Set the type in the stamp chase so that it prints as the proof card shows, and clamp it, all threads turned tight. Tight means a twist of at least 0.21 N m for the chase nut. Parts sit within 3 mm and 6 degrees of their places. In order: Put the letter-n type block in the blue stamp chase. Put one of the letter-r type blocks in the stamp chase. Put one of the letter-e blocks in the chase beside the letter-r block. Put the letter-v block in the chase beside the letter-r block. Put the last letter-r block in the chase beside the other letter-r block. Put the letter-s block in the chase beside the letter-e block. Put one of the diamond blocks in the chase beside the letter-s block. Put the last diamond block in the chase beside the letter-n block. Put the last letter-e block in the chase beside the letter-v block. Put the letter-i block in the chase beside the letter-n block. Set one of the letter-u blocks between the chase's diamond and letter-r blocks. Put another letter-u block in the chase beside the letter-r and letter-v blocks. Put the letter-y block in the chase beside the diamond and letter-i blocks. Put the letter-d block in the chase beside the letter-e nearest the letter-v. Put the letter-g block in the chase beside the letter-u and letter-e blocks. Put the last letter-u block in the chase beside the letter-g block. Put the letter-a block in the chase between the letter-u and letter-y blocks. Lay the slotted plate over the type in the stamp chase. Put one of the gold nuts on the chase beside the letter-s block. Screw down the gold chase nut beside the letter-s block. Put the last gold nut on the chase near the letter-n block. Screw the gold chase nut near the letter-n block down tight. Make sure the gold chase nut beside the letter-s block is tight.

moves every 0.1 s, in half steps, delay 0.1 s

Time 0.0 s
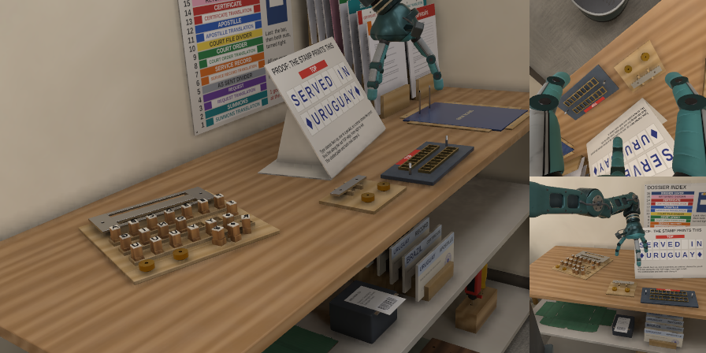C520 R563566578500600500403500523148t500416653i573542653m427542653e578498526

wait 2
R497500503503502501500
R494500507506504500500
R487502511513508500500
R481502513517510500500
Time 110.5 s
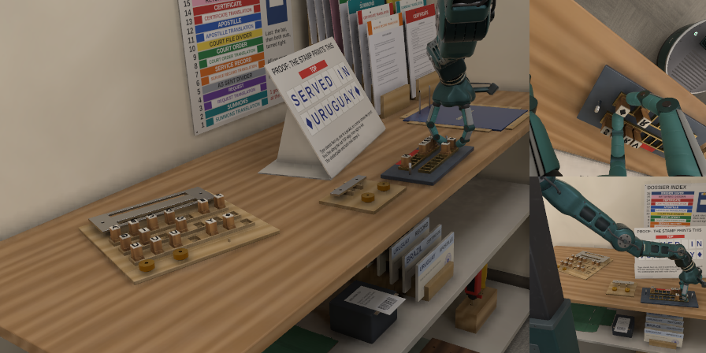C520 R606614628500600503445503416097t500378627i521512651m480512651e588531551

Rt500498497m499500501
hold
Rt500498498
hold
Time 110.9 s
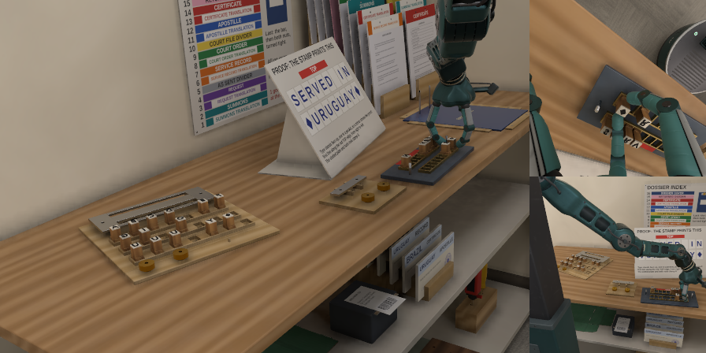C520 R606614628500600503445503416097t500378627i521512652m479512651e588531551

R500496500
R500478500t500501501
R494458496
R471452479m500500501
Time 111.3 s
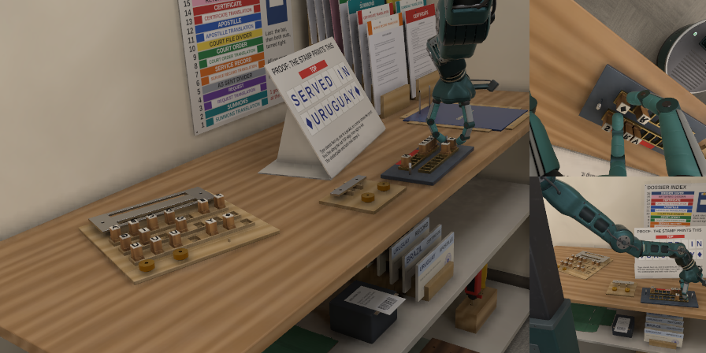C520 R606611628500600503445503416098t500376625i521512652m479512652e588532550

R443458457t500499499i499500501
R424474439
R413488432t500499499
R410498431t500501501
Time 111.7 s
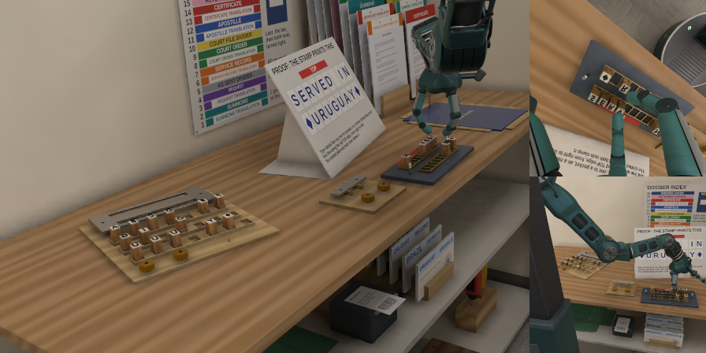C520 R591603618501600504445504416098t500376625i521512653m479512653e581545535

R408502432
R409502434m501500500
R409502434500502500500t500499499
R406502432
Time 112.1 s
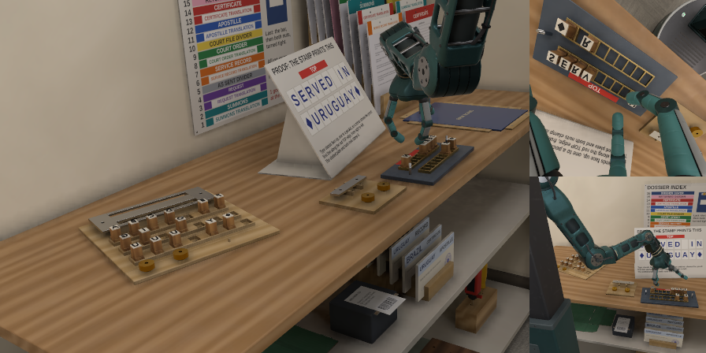C520 R574603606501600504445504416097t500377626i520512653m479512653e575549525

R407502434
R407500434499502503500t500500501
R408500436499504503500
R407500439498504501500
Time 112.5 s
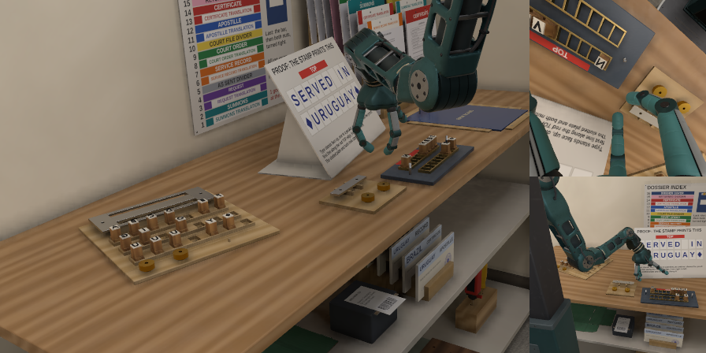C520 R552603591500600505443504418097t500377627i520512653m480512652e569553514

R406502441500504500500
R402500445501506502500
R401500447501508502500t500499499
R398500450501508502500
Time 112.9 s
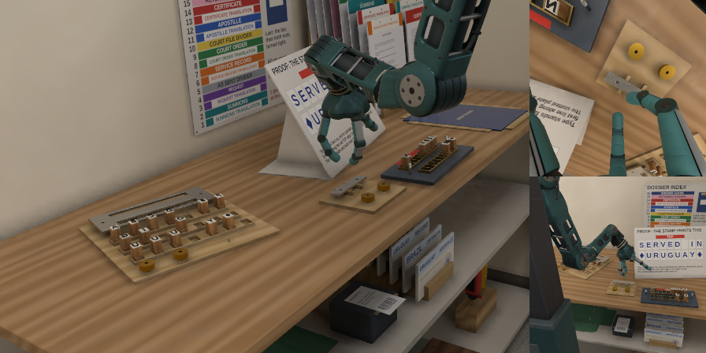C520 R534603581500600506440505420097t500377626i520512653m480512652e565553512

R398502450501508502500
R399500452501510502500t500501501
R399500452501512502500
R399500448501512504500t500500501
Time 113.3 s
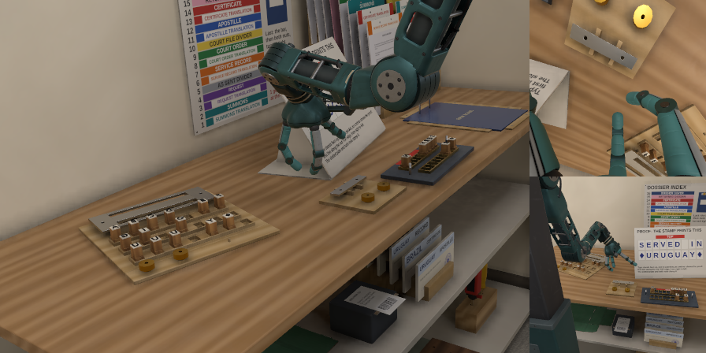C520 R513603571500600507435506424097t500377626i520512653m480512652e554550512

R403500440501514504500t500499499
R412498430501516504500
R421498421501516504500t500498498
R433500412503516503500t500500501
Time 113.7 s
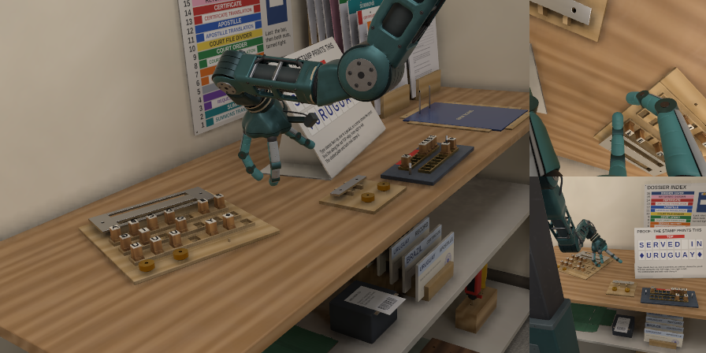C520 R493603558499600509427506432097t500376625i520512653m480512652e541544512

R440502407503518503500t500501501
R446504413501518504500
R452506428501514504500
R462512450501510504500t500498498
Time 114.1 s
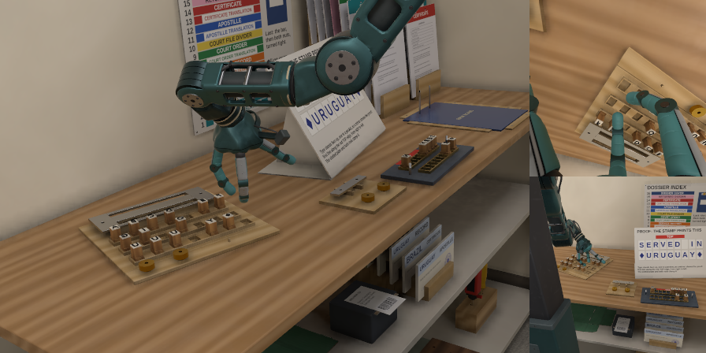C520 R480604541499599512419506442097t500377626i520512653m480512652e531540506

R471516468
R484512485498502501500t500499499
Rt500501501
hold
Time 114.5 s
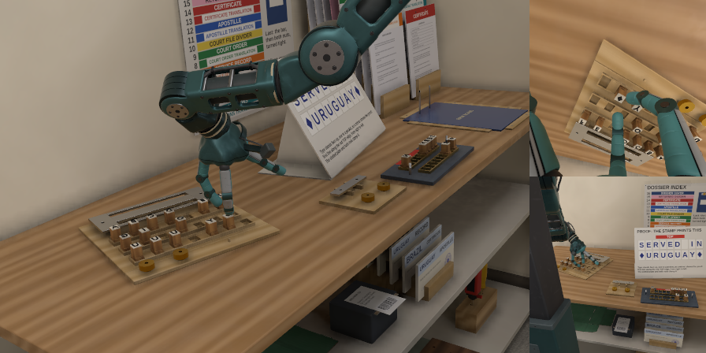C520 R475606535498599513417506445098t500376625i520512653m480512652e524535503

hold
R504508505t500499499
R507518508
R505526507
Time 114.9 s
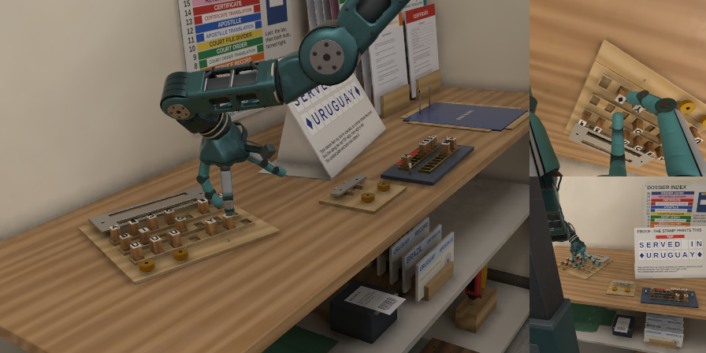C520 R476608536498599513417505445097t500376625i520512653m480512652e524535504

R501528504t500500501
R501524502
R500518500
R500512500t500500499
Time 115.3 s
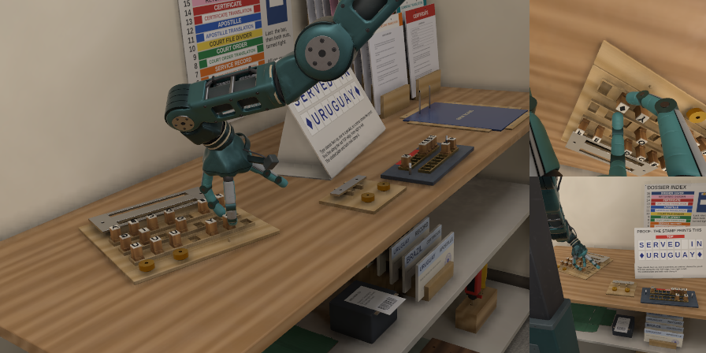C520 R476613536498599512417505444096t500379628i520512653m480512652e523533504

Rt500501501
R500502500
Rt500501500
Rt500501500
Rt500501501
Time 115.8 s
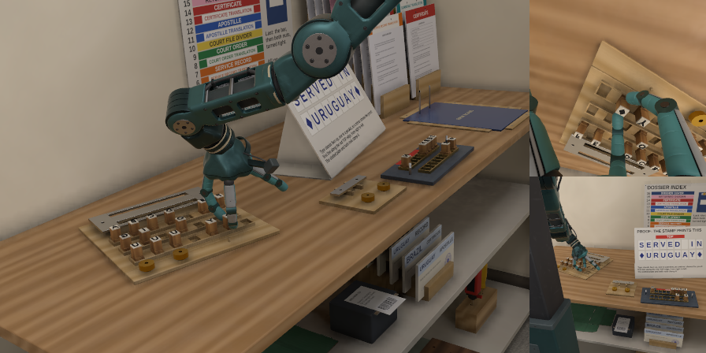C520 R476614536498599512417505445095t500380629i520512653m480512652e522532505

Rt500498498i497498500m503498500
Rt500498498i493496497m507496497
Rt500498498i493496497m507496497
Ri493496497m507496497
